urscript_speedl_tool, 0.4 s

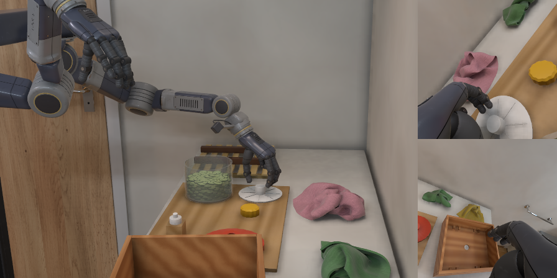R -208 194 1099, 0 100 0, 85 0 -53, 96, tips 15 -12 123, 21 106 124, 4 106 125, -13 107 122, -28 104 102. L 125 584 1546, 0 100 0, -85 0 53, 49, tips 15 -15 125, 24 -78 125, 6 -78 125, -10 -40 66, -21 -39 60. Base. Camera 639, -1 28 96, 100 3 0

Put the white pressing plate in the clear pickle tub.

speedl(in_tool([0.000, 0.000, 0.000, 0.00, 0.00, 0.00]), a=5) # right
rq_move(0) # right
set_thumb([0.000, 0.000, 0.000]) # right
set_index([0.000, 0.000, 0.000]) # right
set_middle([0.000, 0.000, 0.000]) # right
set_ring([0.000, 0.000, 0.000]) # right
set_little([0.000, 0.000, 0.000]) # right
speedl(in_tool([-0.002, -0.001, 0.043, 0.00, 0.00, 0.00]), a=5) # left
rq_move(231) # left
set_thumb([0.000, -0.029, 0.000]) # left
set_index([0.000, 0.027, 0.000]) # left
set_middle([0.000, 0.026, 0.000]) # left
set_ring([0.000, 0.000, 0.000]) # left
set_little([0.000, 0.000, 0.000]) # left
set_base([0.000, 0.000, 0.000])
